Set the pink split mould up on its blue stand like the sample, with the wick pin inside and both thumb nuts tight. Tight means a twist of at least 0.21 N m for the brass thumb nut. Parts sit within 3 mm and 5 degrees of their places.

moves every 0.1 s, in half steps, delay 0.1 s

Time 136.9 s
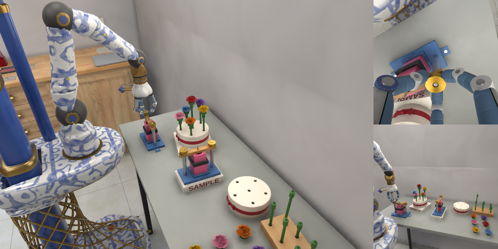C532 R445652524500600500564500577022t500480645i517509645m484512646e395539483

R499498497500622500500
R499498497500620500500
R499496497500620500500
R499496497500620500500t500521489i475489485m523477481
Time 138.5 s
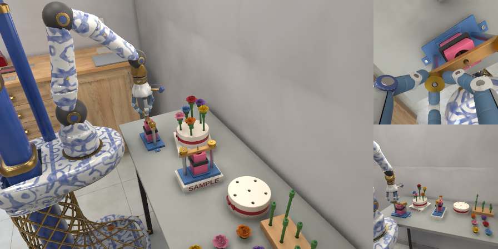C532 R445652523499600500435499424023t500480646i515510645m482508646e395539483

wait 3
R500496500
R500494500
Ri488487492m519488489
Rt500517492i486486491m520488488
Rt500520490i484484489m523486485
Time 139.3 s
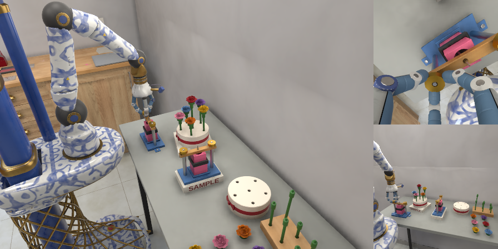C532 R445652523499600500435499424023t500479646i516510646m482508646e395539483

Rt500522488i481483486m525485482
R500494500500498500500t500511495i490491494m513492493
R500494500500490500500t500499500i499500500m499500500
R500494500500472500500i501501500
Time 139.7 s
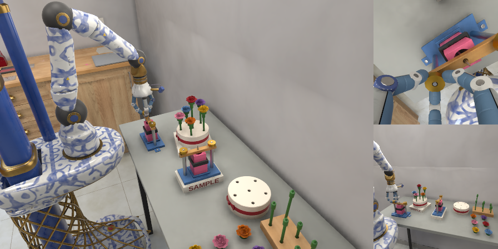C532 R445652523499600500438499422025t500478646i516510646m482509646e395539483

R500496500500446500500t500499500i501501500m499500500
R500498500500420500500t500498500i502500500m499501500
R500500500500398500500t500497500i502500500m498502500
R500500500500386500500t500494500i506502500m495505500
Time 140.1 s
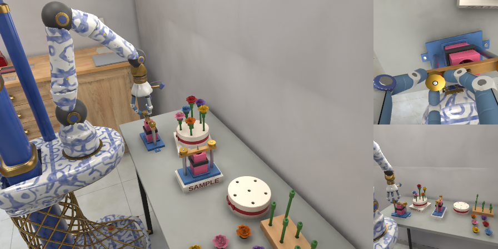C532 R445651524500600500476500403029t500477646i518512646m479509647e395539483

R500500500500380500500t500496500
R500500500500378500500i505502500
R499500497500378500500m499502500
R499500497500380500500t500499500
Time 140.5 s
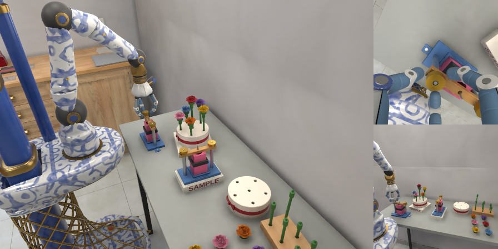C532 R445651524500600500559500419040t500472646i524514646m475513647e395539483

R500500500500380500500
R502498501499380502500
R502498501499380502500
R500500500500380500500
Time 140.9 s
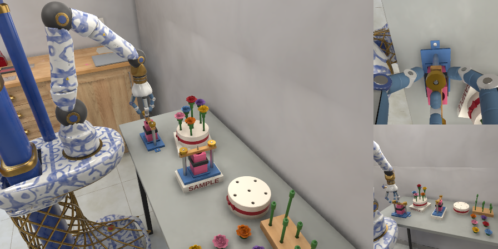C532 R445651524499600500600501504041t500471646i525514646m475514647e395539483

R498500499500380500500
R498500499500378500500
R500500500500378500500
R500500500500380500500
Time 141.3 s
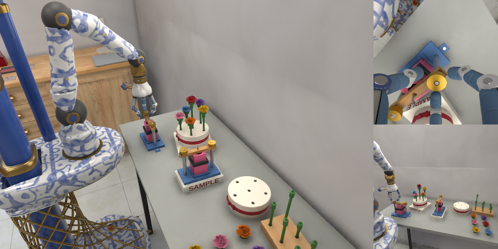C532 R445651523499600500568500573041t500471646i525514646m475514647e395539483

R500500500498380499500
R500500500498380499500
R500498500500380500500
R500498500500380500500
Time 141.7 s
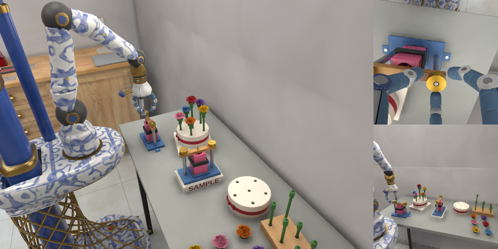C532 R445651523500600500478500597041t500471646i525514646m475514647e395539483

R500500500500378500500
R500500500500378500500
R502500501500380500500
R500498500498380499500
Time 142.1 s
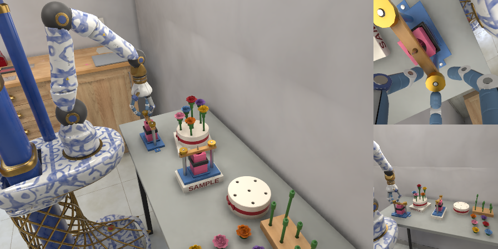C532 R445651523500600500416499554041t500471646i525514646m475514647e395539483

R500500500498380499500
R500500500500394500500
R500500500500418500500
R500500500500450500500
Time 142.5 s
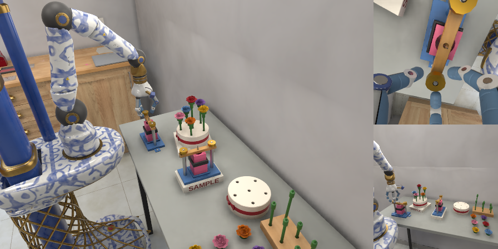C532 R445651524500600500403500477041t500471646i525514646m475514647e395539483

R500500500500478500500
hold
hold
hold
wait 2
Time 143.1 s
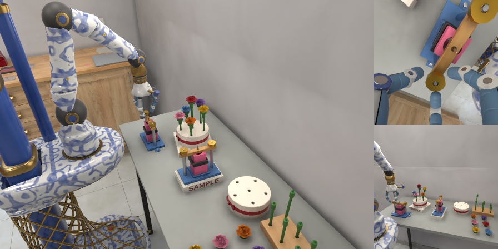C532 R445651524500600500407500462041t500471646i525514646m475514647e395539483

R498502499
hold
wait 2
R501498498500506500500t500505500i496497500m505497500
R501498498500518500500t500510500i491495500m510494500
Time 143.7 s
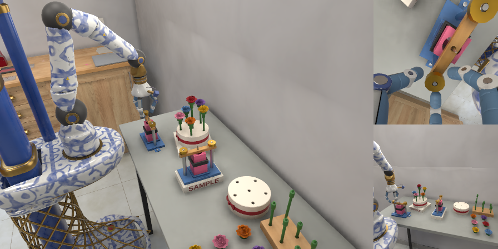C532 R444652523500600500407500463041t500471646i525514646m475514647e395539483

R500500500500540500500t500511500i490494500m510494500
R502500501500566500500t500502500i497498499m503498499
R500500500500592500500t500508496i490494494m511493493
R500500500500610500500t500516491i480489487m520486486
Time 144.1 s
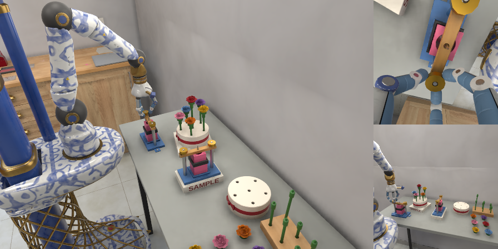C532 R445651524500600500401500490026t500478647i518510647m482512647e395539483

R500500500500618500500t500522488i474486483m526482481
R500498500500620500500i475488484
R501498498500622500500t500520489
R501498498500622500500m524481483
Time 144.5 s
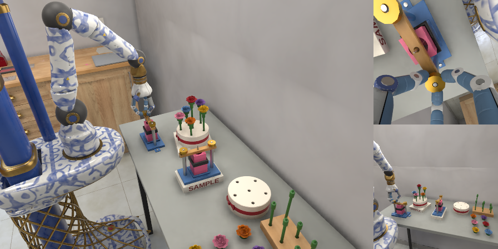C532 R444652524500600500433500574022t500480645i516508645m484512645e395539483

R501498498500620500500
R501498498500620500500t500519490m523480482
R501498498500622500500
R501496498500622500500
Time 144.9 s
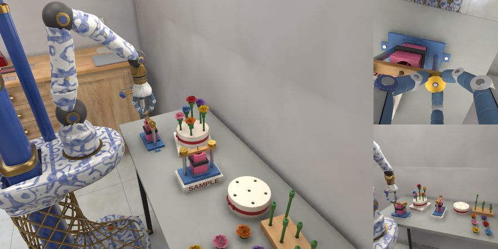C532 R444652524500600500503501600022t500481645i516508645m484512645e395539483

R501496498500620500500i475489485m523479483
R502498497501620498500
R500498496501622498500
R500496496500622500500
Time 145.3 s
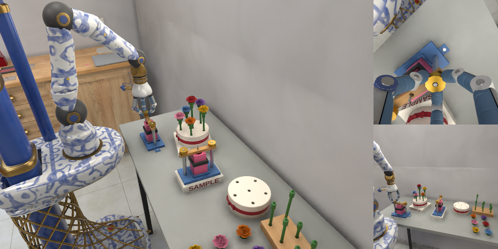C532 R445652524500600500585500552022t500480645i516508645m484512645e395539483

R500496496500620500500m522478482
R499498497500620500500
R499498497500620500500
R498496496500622500500i474490484
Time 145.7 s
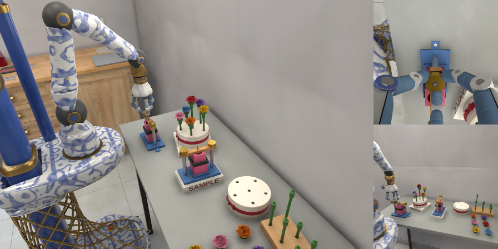C532 R445652524500600500598500479022t500480645i516508645m484511645e395539483

R498496496500622500500
R498496496500620500500
R498496496500620500500
R497496498500620500500
